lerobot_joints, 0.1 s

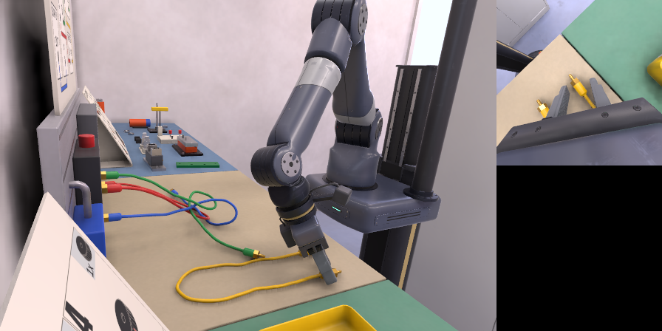R joints -31 54 83 28 64 -140, 377 300 869, -45 22 -86, 45 89 0, 41. Torso joints 532. Base. Camera 755 705 1209, -42 -86 -27, -90 42 7
{"j1.pos": -30.9, "j2.pos": 53.7, "j3.pos": 82.6, "j4.pos": 27.9, "j5.pos": 64.1, "j6.pos": -139.5, "grip.pos": 37, "t1.pos": 532.4, "forward.pos": 0.0, "left.pos": 0.0, "turn_left.pos": 0.0}

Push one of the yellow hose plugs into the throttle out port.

{"j1.pos": -30.8, "j2.pos": 54.3, "j3.pos": 82.8, "j4.pos": 28.3, "j5.pos": 63.3, "j6.pos": -139.6, "grip.pos": 1, "t1.pos": 532.4, "forward.pos": 0.2, "left.pos": 0.0, "turn_left.pos": 0.0}
